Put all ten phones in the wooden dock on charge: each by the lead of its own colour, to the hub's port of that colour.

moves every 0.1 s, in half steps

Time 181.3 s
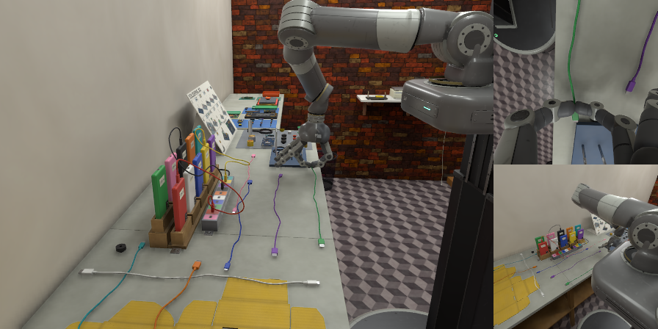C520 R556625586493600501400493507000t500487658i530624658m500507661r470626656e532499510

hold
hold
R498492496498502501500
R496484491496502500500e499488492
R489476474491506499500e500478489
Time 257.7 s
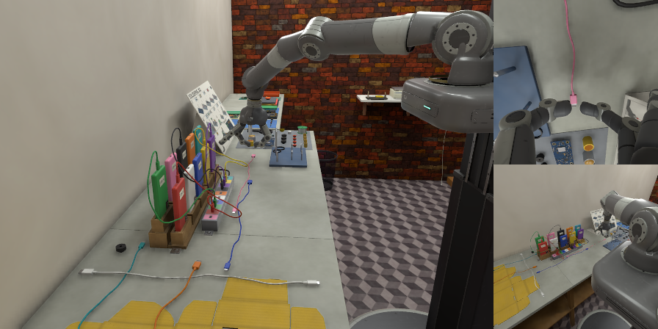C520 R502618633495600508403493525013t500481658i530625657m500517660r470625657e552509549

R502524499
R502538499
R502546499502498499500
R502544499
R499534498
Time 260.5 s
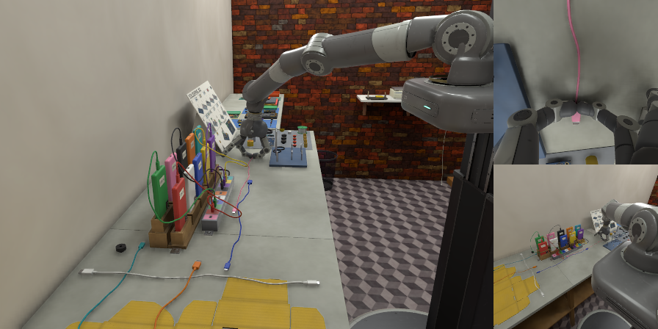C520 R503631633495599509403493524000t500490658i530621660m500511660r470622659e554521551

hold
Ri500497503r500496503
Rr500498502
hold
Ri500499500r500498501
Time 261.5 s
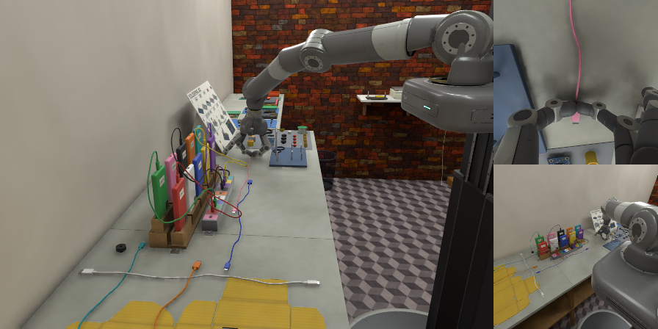C520 R503627633495599509403493524000t500490658i530616664m500510660r470618663e553517550

R500478500t500505497i500494504m500492495r500496503
R500488500i500492505m500491495r500494504
Ri500492505r500492505
Rt500506496i500492505m500490494r500492505
Ri500492505m500489494r500492505
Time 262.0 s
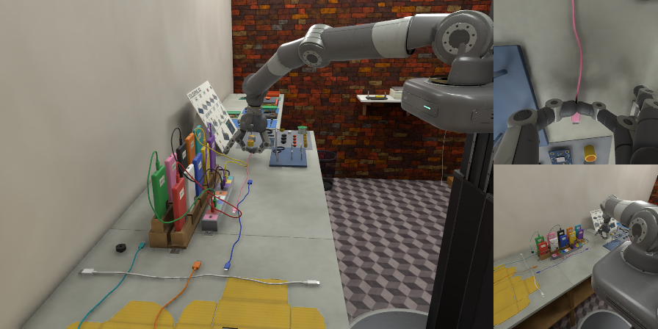C520 R503625633495599509403493524000t500490658i530606670m500510660r470608669e552515550

Ri500506497r500505497
Ri500513492r500513491
Rr500513491
Ri500509493r500512491
Ri500507494r500510491
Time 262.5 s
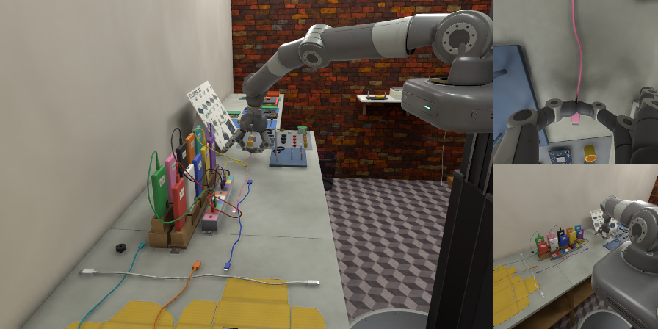C520 R503625633495599509403493524000t500490658i530616664m500510660r470619662e552515550

Ri500507494
Ri500509492r500504496
hold
hold
hold
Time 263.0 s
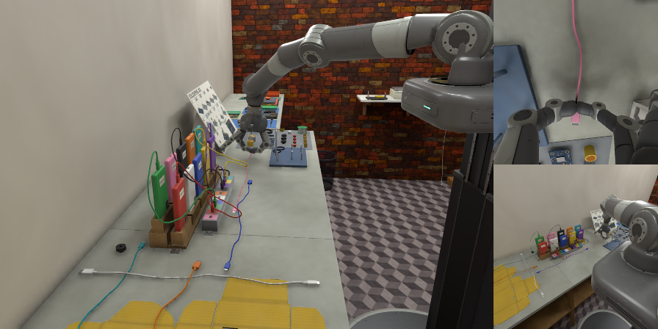C520 R503625633495599509403493524000t500490658i530626656m500510660r470623658e552515550

R501492497
R505480496502500499500
R510462489504500498500
R515446480507500497500
R522426471511502495500e464400437
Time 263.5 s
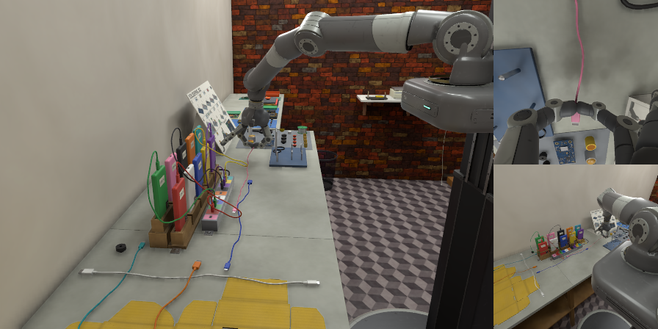C520 R505617631496599512403493523000t500490658i530626655m500510660r470624658e547503544

R529416461513502494500e466394427
R536406456515500494500e472394414
R540400452518500492500e478396405
R540394450518500490500
R541396449516500491500
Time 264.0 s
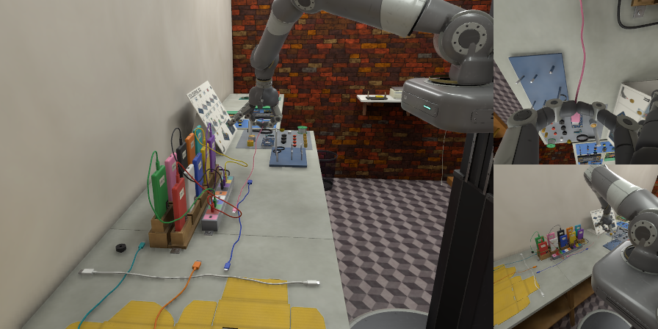C520 R515591619500596527403494523000t500490658i530626655m500510660r470624658e541474520

R542396451514500492500
R542398451514500492500
R540398452514500492500e520430411
R540400452512498493500e530432413
R543400453510498493500e535440415
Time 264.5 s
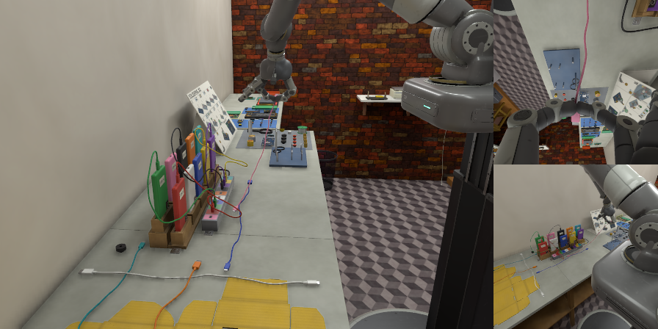C520 R526563606504592540402495521000t500490658i530626655m500510660r470624658e546452495

R543398453510498493500e539446414
R542394451508498494500e546446415
R543394449507498495500e554448418
R545394448506496493500e561454419
R547392447506496493500
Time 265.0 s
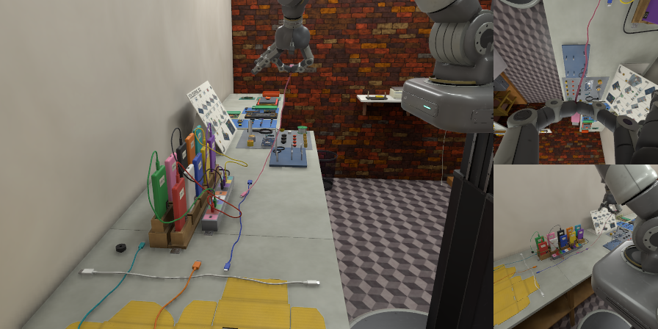C520 R538534592505588547401497517000t500490658i530626655m500510660r470624658e562436472

R547392447504496494500e553478416
R545394448e548486420
R534406448495498498500
R521422447487498499500
R501448447474498500500
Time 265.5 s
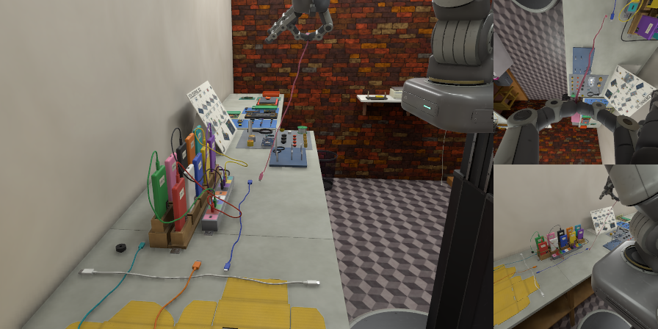C520 R549509577504590544401498513000t500490658i530626655m500510660r470624658e578429455

R480472443461500501500e539464544
R464494446451502504500e530460574
R456510449449504507500e517466591
R453520451448506510500e498482586
R450524445446508510500e467506571
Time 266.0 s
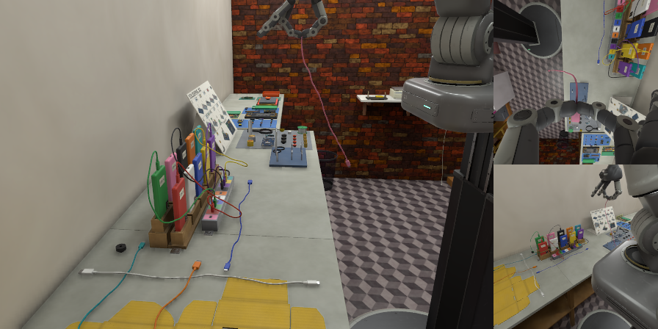C520 R540509560499600503401499515000t500490658i530626655m500510660r470624658e584421472

R448530444446508510500e449520559
R443540439445512513500e454520566
R441550434442518516500e464516572
R440558432441522521500e468518568
R440566432446526521500e470520563
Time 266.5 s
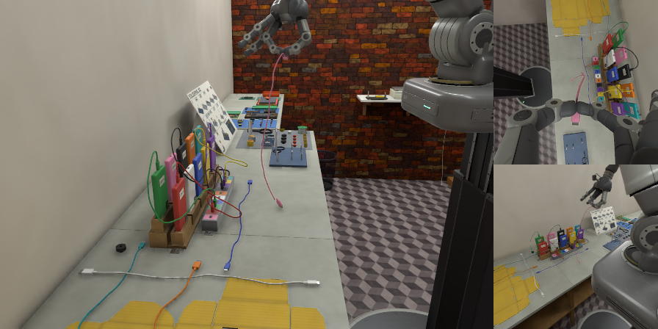C520 R524521542484588455404497529000t500490658i530627655m500510660r470624658e573426488

R442574431450530521500e475520554
R444580431456534523500e473524544
R449584433461538526500e466530532
R449588433465542526500e459536526
R450594434471544523500e455542522
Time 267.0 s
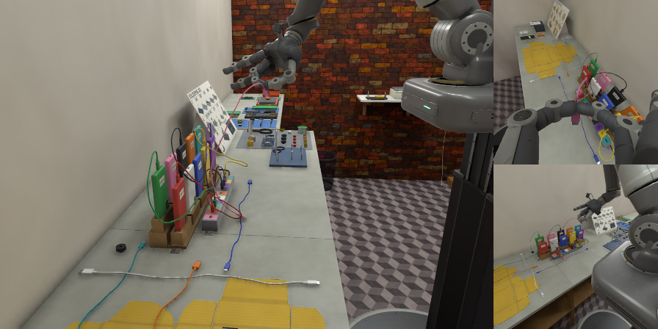C520 R508542522449557436420496559000t500490658i530627655m500510660r470624658e564433499

R453596437475546524500e450550521
R460592443482546523500e449554522
R464586448486542519500e449560522
R465584450488540518500e446570521
R466582451491540519500e445580524
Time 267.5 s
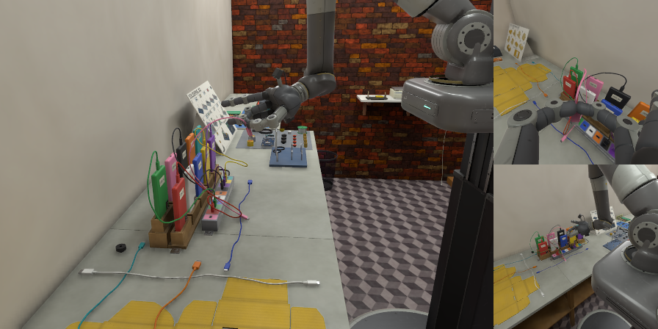C520 R496565506418534454450495586000t500490658i530627655m500510660r470624658e550449504

R467580453493542518500e446590527
R468580455495542518500e447600529
R468580455496540517500e451614532
R467580453496540517500e456626530
R466580456498540516500e464636527
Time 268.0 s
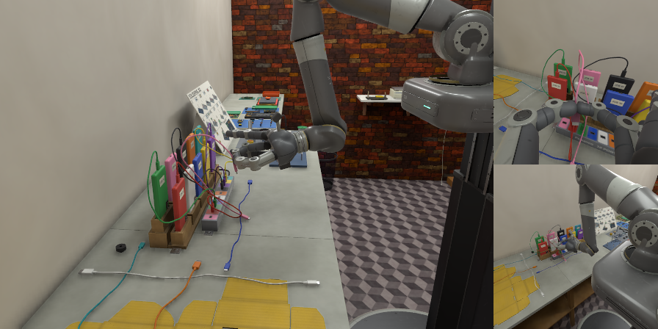C520 R487587494402518487486494599000t500490658i530627655m500510660r470624658e537477512

R462580458500540515500e467640499
R459574461499536513500e473628472
R455570467498530512500e483612470
R456554480499522507500
R462536492500512504500
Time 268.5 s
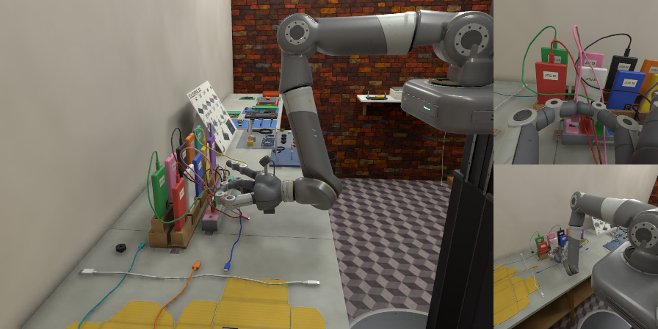C520 R475605486402507517517494598000t500490658i530627655m500510660r470624658e531508507

R471520499
R481510502
R490502502
R496502502
hold
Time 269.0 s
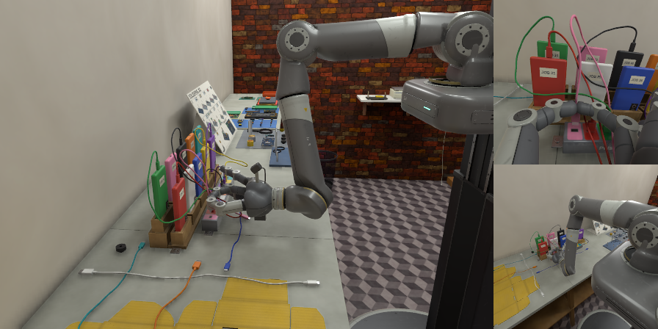C520 R471608486402506519519494598000t500490658i530627655m500510660r470624658e530511505

hold
hold
R500502500
R502506499501496502500
R502510499503492501500
R501512502503492501500
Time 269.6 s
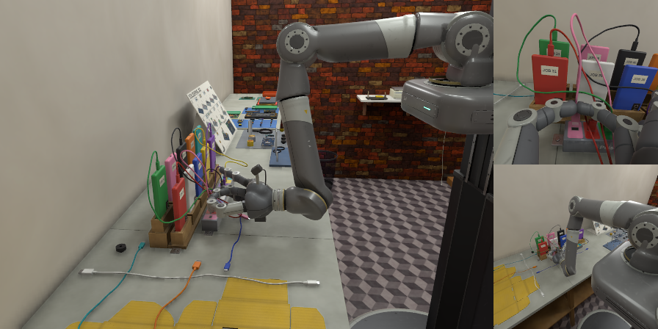C520 R471610486401505516516494599000t500490658i530627655m500510660r470624657e530512505

R501512502501492502500
R503512501501492502500
R500510500
R496508500500498500500
R494508502
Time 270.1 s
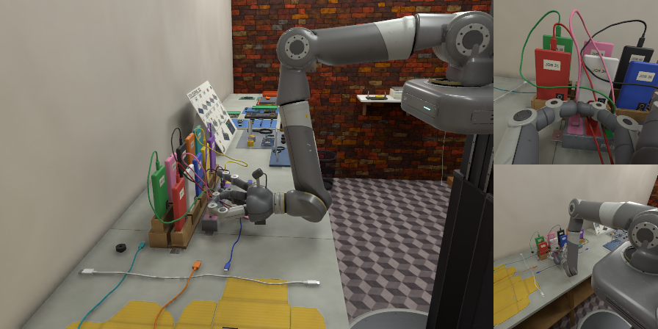C520 R470612486401504511510493599000t500490658i530627655m500510660r470624657e530515504

R499508503
R503508503
R507510506
R507514506
R504518505r500504496
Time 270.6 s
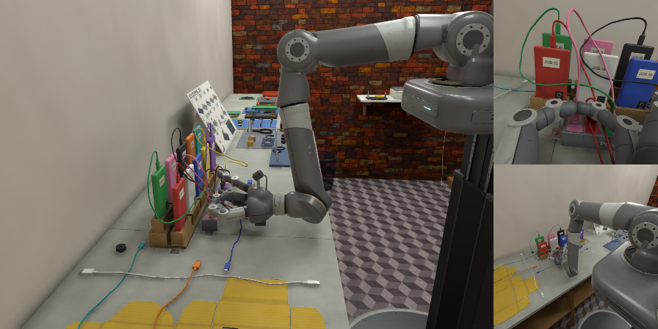C520 R471614486401504510510493599000t500490658i530627655m500510660r470624657e531517505

R503516503
R503516503
R502520504
R502524504
R501502502
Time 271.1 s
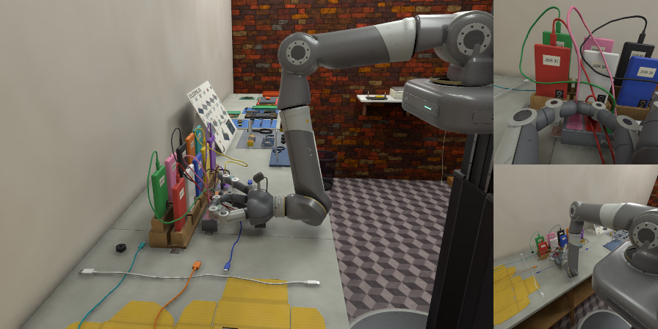C520 R471615486401503510510493599000t500490658i530627655m500510660r470626656e531518505

hold
hold
hold
hold
hold
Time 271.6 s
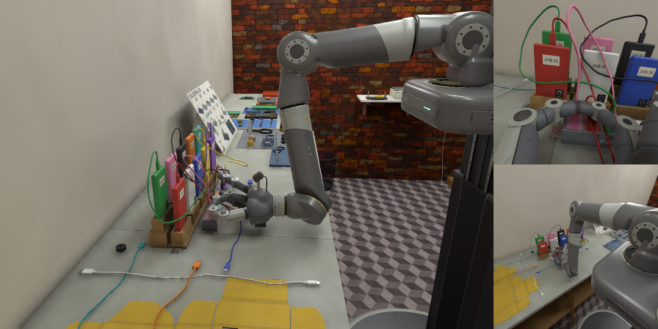C520 R471615486401504510510493599000t500490658i530627655m500510660r470626656e531517505

R501502502t500490500i500498502m500508500r500499500
Rt500488499m500509499
Rt500487500m500511500r500501499
Rt500493500m500505500r500502498
R500498500t500499500m500500501r500504496
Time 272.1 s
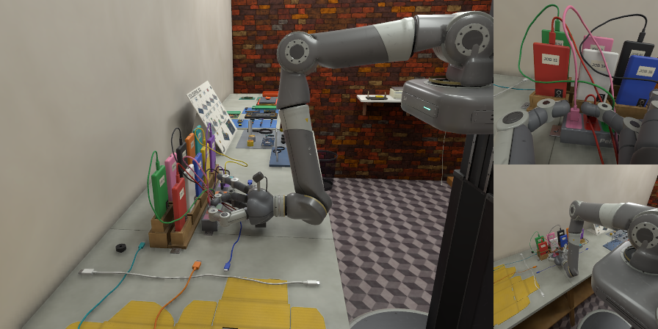C520 R471615487401504511510493599017t500478658i530625657m500519660r470622660e531517505

Rt500502500r500504496
Rt500503500
R503498501m500499500r500503497
R508496499r500503497
R514494498
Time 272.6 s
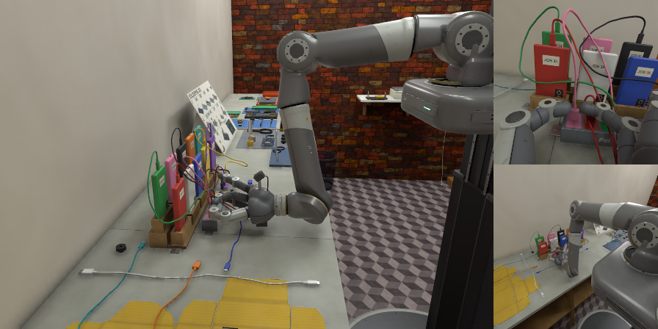C520 R472614486401504511510493599013t500481658i530625657m500517660r470621661e531517506

R527492497r500503497
R542486497501500497500
R555484496502500488500e502476514
R559482494501502478500r500503497e498450501
R557486495503506466500
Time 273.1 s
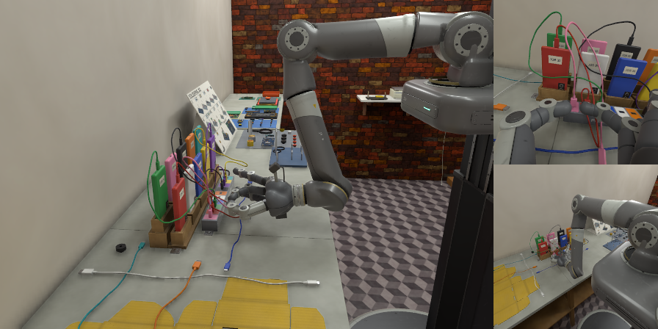C520 R485611485402517512511491599012t500481658i530625657m500517660r470619662e531511509

R550492496505508452500r500503497
R548496499506510443500r500503497e507372466
R548498499506512439500r500503497e523378508
R546500500504512437500r500503497e536396548
R543500503501514436500e541404545
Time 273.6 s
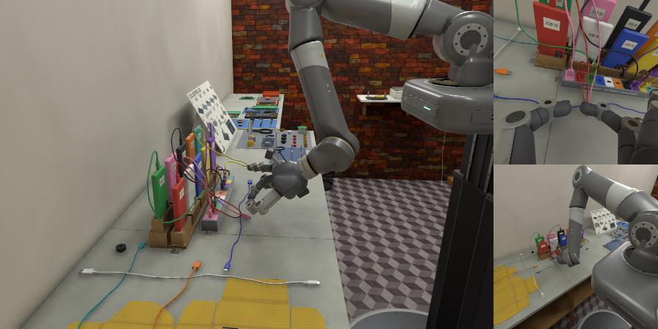C520 R499611486426563523513480597012t500481658i530625657m500517660r470616664e535481509

R537500506499516437500r500505496e540404517
R535502505495516439500e538412497
R525502509493516442500e533428495
R515502515489516450500r500505496e527450502
R508504518485516456500r500505496e521470513
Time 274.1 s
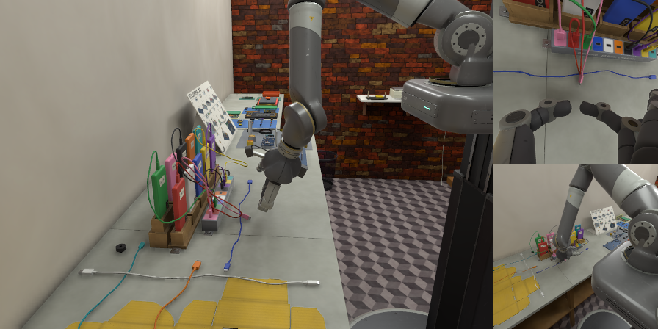C520 R508613489470591527517477596012t500481658i530625657m500517660r470621660e544461511

R501506523481518460500e518490536
R492508532478518464500e518518577
R487514536476516469500r500502498e519542599
R486520534477514477500e518550592
R489520524483510486500e513544566
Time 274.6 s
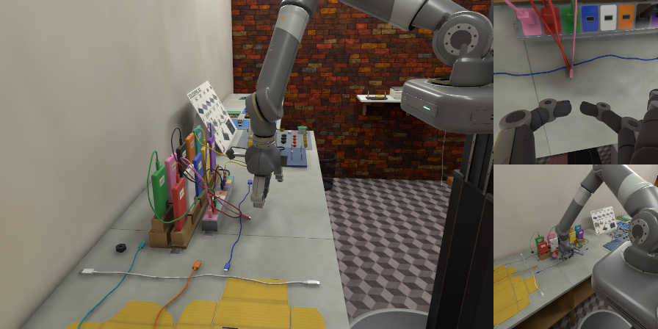C520 R507617497499599510526490596012t500481658i530625657m500517660r470623659e549467529

R493516514490504491500e507528536
R496510506495502498500
hold
R500502500500500500500
hold
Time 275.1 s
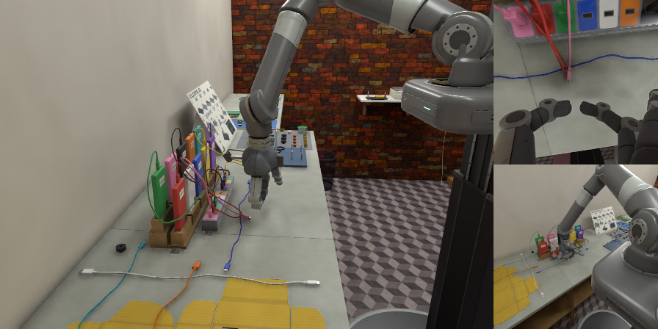C520 R506619498502600507527493596012t500481658i530625657m500517660r470623659e549471534

hold
R491506499t500498500m500502500
R478512499
R462522499500498500500
R456530499500496500500
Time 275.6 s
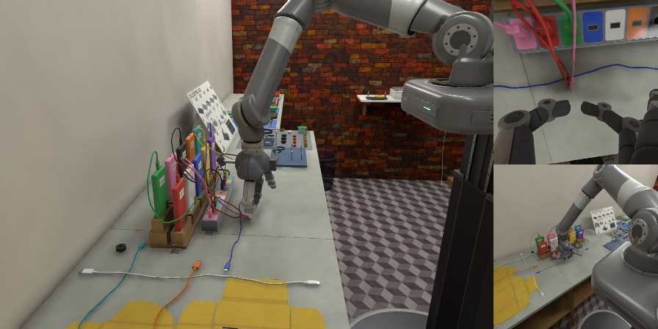C520 R500622498502600507526493596016t500479658i530625657m500519660r470623659e547475534

R462532499
R475528498
R489524500
R496522502
R500518500
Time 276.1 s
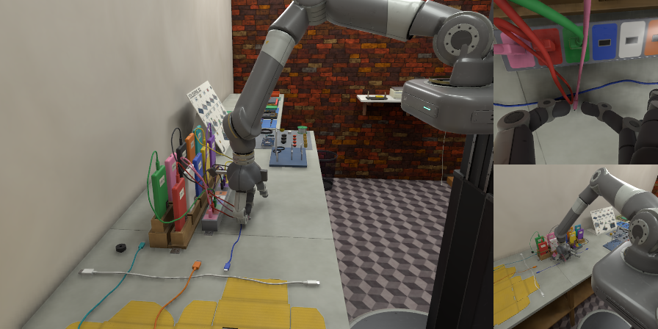C520 R495629498502600507526493596016t500479658i530625657m500519660r470623659e543484532

R500512500
hold
R500500500
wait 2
Rt500506500m500495500r500502498
hold
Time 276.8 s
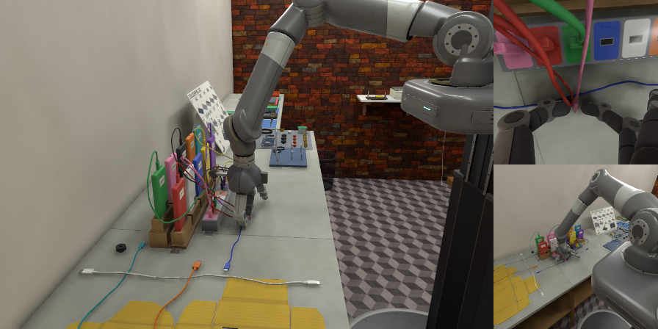C520 R495631498502600507526493596015t500480658i530625657m500518660r470623659e543485532

Rm500495500
Rt500504500m500494500
Rt500503500m500495500
Rt500500501m500498500
Rt500500498i500499501m500497497r500502498
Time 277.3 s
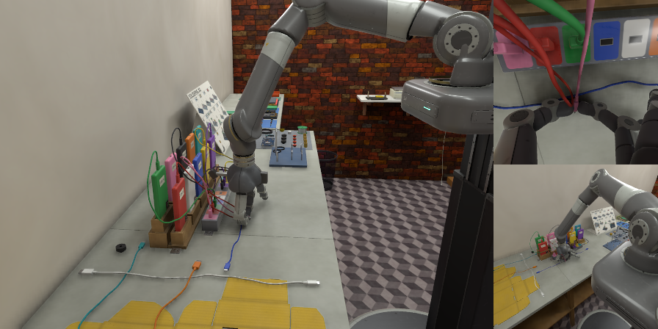C520 R495630498502600507526493596004t500485658i530625657m500512661r470622660e543485532

Rt500502497i500494505m500494495r500498501
Rt500505496i500493506m500491494r500494505
Ri500493506r500492506
Ri500492506r500494505
Ri500492506r500495503
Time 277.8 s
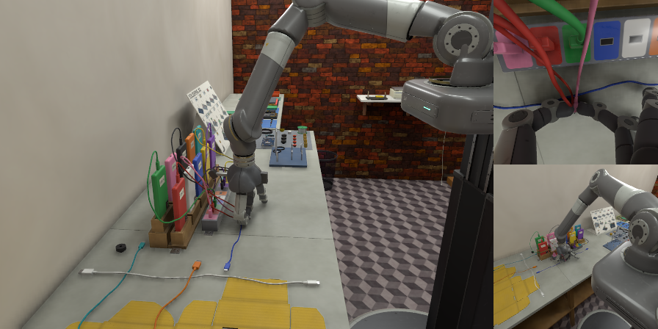C520 R495631498502600507526493596002t500485657i530617664m500511659r470611668e543485532

R503498501i500492506r500498501
R506496504i500492505r500498501
R511490510500498500500i500492505r500494503
R519486518500494500500
R526486524500486500500i500494503r500494504
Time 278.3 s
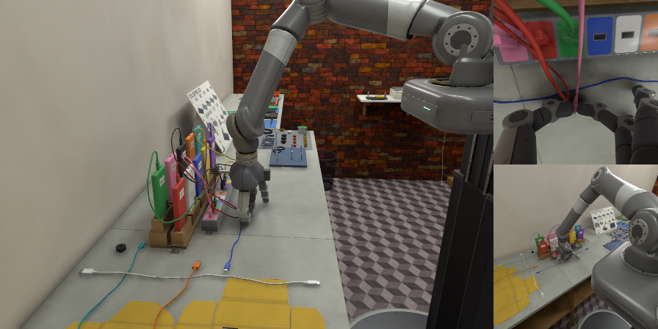C520 R498629500501600507524493597002t500485657i530605672m500511659r470604672e545482534

R528494529500476500500i500495503r500493503
R530500529500468500500e524496535
R530502529500466500500i500496502m500492497r500498501
R531502530500466500500i500498501r500496502
R531502530500466500500
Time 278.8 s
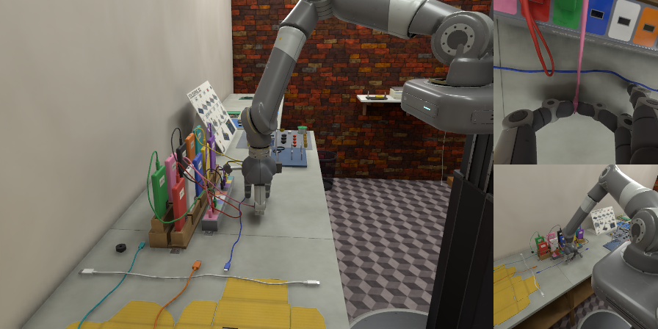C520 R506628508499600507495493600002t500485657i530599675m500511659r470599675e551480542

R531500530500466500500t500505498i500498500m500492496r500497501
R531500530499468498500r500498500
R531502530499468498500
R530502529500466500500i500498501e529500531
R527502528500470500500e528500529
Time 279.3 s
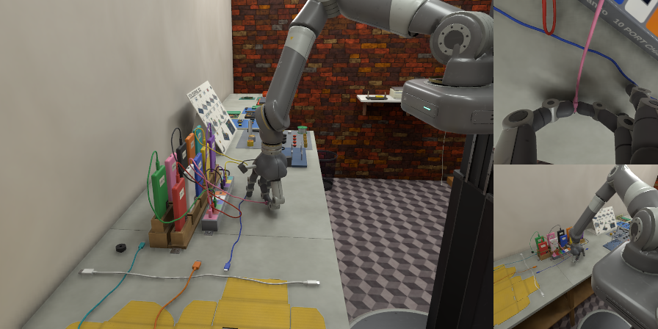C520 R514628516497600506463493593002t500485657i530596675m500511660r470594676e559479551

R526506526500478500500e520504522
R522510521500488500500e516504517
R515510515500496500500
R513510514
R508510509
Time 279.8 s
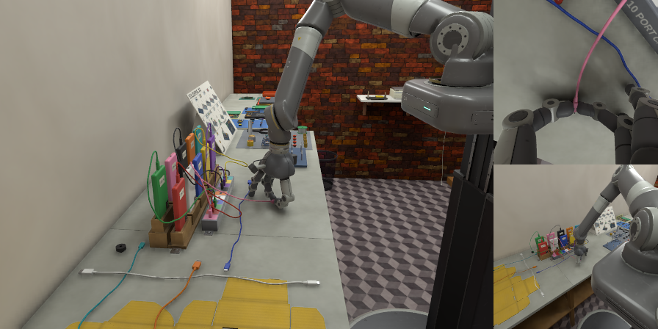C520 R518629521495600507451492587002t500485657i530596676m500511660r470594676e562479554

hold
hold
R500500500500500500500
hold
hold
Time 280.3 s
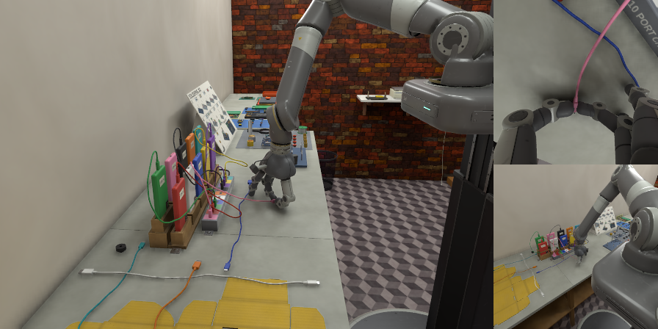C520 R519630521495599509450490586002t500485657i530595676m500511660r470594676e562478553

hold
hold
R500500500500500500500
hold
hold
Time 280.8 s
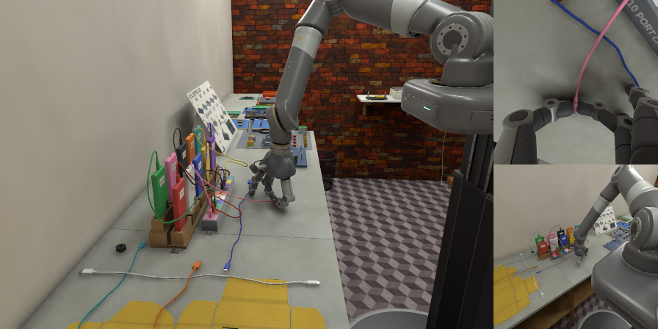C520 R519629521495600508450490586002t500485657i530595676m500511660r470594676e562478553

hold
R503504503497504497500t500504498m500494497
R504508505494506496500t500501499m500498499
R507508506t500499500m500501500
R507508506497504497500t500498500m500502500
